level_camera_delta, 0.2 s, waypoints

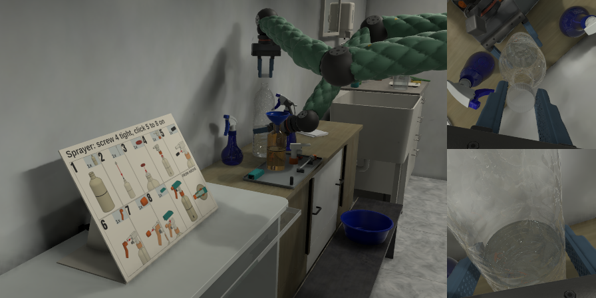R 161 422 1762, -77 29 56, 59 0 81, 84. L 167 199 1762, -1 100 0, -100 -1 -5, 32. Base. Camera 535, 0 28 96, 100 0 0

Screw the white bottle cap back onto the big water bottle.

R500500500500500500491 L499501500500500500490
